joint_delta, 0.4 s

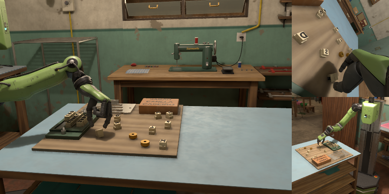R joints 6 35 104 -85 24, 472 -442 56, -17 -34 -93, 89 -45 0, 20, tips 15 23 124, 16 71 126, 6 44 74, -10 40 66. Torso joints 734. Base. Camera 431 -1369 407, 21 94 -27, 97 -23 -3

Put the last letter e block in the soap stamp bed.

R406528550668288501t500500500i500499500m500500500r500500500 B500500500
